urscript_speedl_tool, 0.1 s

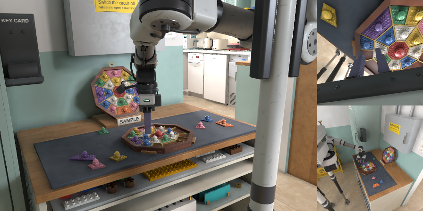R -42 289 844, 0 100 0, -3 0 100, 25. Base. Camera 365, -1 24 97, 100 3 0

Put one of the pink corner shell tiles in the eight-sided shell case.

speedl(in_tool([-0.155, 0.140, -0.019, 0.00, 0.01, 0.04]), a=5)
rq_move(196)
set_base([0.000, 0.000, 0.00])
